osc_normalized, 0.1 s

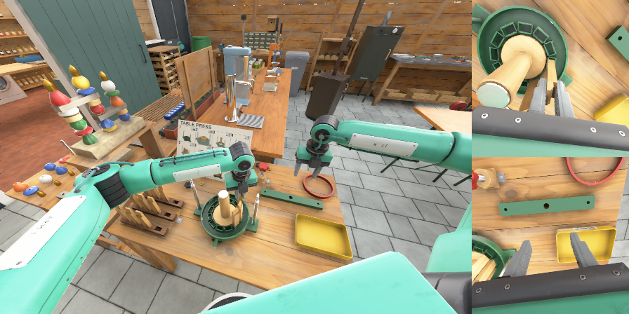R 482 -391 221, 0 0 -100, -41 -91 0, 60. L 484 -123 162, 0 0 -100, -1 -100 0, 13. Base. Camera 137 -23 694, 72 -17 -67, -23 -97 0

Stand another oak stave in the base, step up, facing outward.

[0.000, 0.000, 0.000, 0.000, 0.000, 0.000, -0.10, -0.002, -0.006, -0.031, 0.000, 0.000, 0.000, 0.89, 0.000, 0.000, 0.000]
